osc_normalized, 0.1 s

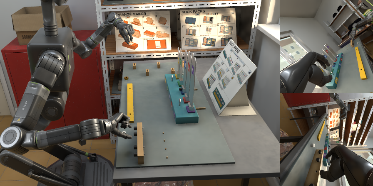R 351 -388 81, 75 9 -65, 7 97 22, 26, tips 15 18 124, 15 76 125, 7 43 74, -10 40 66, -22 39 59. L 402 310 252, 32 -51 -80, -27 76 -59, 27, tips 15 -26 125, 24 -68 125, 6 -68 126, -10 -40 66, -21 -39 60. Base. Camera 331 -1367 807, 7 87 -48, 99 -10 -4

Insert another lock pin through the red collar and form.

[-0.047, -0.113, -0.054, 0.015, -0.004, -0.002, 0.44, 0.000, 0.000, 0.000, 0.000, 0.000, 0.000, 0.000, 0.000, 0.000, 0.000, 0.000, 0.000, 0.000, 0.000, 0.000, 0.000, 0.000, 0.000, 0.000, 0.000, 0.000, 0.43, 0.000, 0.000, 0.000, 0.000, 0.000, 0.000, 0.000, 0.000, 0.000, 0.000, 0.000, 0.000, 0.000, 0.000, 0.000, 0.000, 0.000, 0.000]
